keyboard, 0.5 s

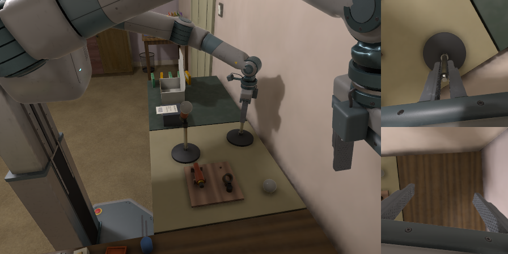R 247 263 198, 28 96 -4, -5 -3 -100, 128. L 251 595 902, 0 100 0, 31 0 95, 15. Base. Camera 1494, 0 58 81, 100 0 0

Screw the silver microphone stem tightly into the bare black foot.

L> q6 z11
